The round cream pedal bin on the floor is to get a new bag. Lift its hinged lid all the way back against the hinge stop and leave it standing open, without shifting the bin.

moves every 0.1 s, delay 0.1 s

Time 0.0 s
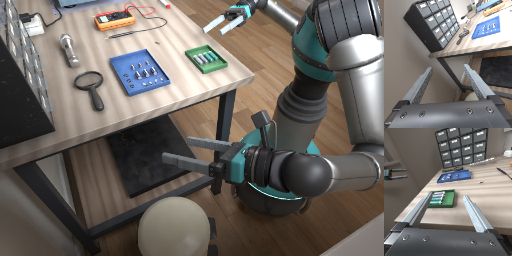C547 R516606460427521435442531575080e620621487 L495600331412525540547540579080e601614336

hold
L499503498500499499500
L497514492502496497500
L495533482506490492500
L495556472509484487500
L498580467510480482500
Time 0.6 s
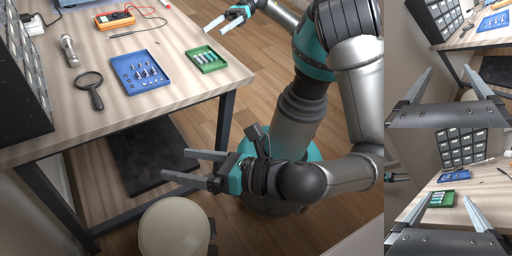C547 R516606460427521435442531575080e620621487 L493614324410532530539529587080e602615339

L506601469510477478500
L519617477509476475500
L532625491508478473500
L544624505506481472500e502509525
L551613518503485473500e503507523
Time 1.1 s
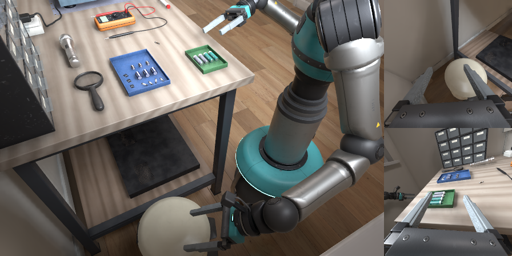C547 R516606460427521435442531575080e620621487 L503669314423563506510503599080e602619349

L554596526501490475500e503506522
L548576530500494480500e501505519
L539555527500497485500e500503515
L526534520500499490500e500502510
L513516510500500495500
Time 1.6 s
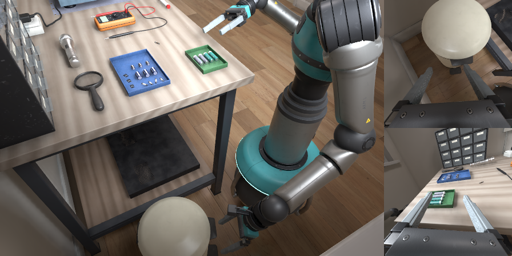C547 R516606460427521435442531575080e620621487 L529713328452587498495500600080e603622360

hold
hold
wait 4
L499499500
hold
hold
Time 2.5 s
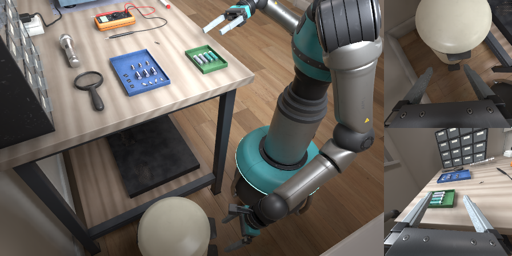C547 R516606460427521435442531575080e620621487 L529713329453588498496500600080e603623360

hold
L500506499
L500512497
L499519496
L499525496
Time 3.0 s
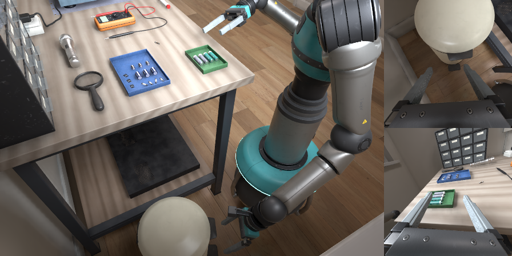C547 R516606460427521435442531575080e620621487 L529717328453588498495500600080e601623360

L496527496
L493525496499500499500
L490519497
L487513498
L487507498
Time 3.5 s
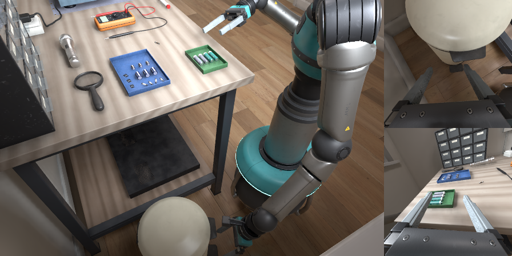C547 R516606460427521435442531575080e620621487 L526730326453588498495500600080e589626355

L489502499
L494495500
L498488500
L500476501
L498464501499501500500
